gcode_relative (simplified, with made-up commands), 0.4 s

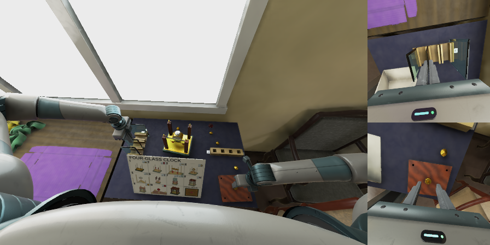R 264 -298 867, 0 0 -100, 9 -100 0, 50. L 475 366 925, 0 0 -100, 100 1 0, 5. Base. Camera 128 5 1635, 58 4 -81, 7 -100 0

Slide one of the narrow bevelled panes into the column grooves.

T2 G91 G1 X0.2 Y0.2 Z14.0 A0.0 B0.0 C0.0 S0.0
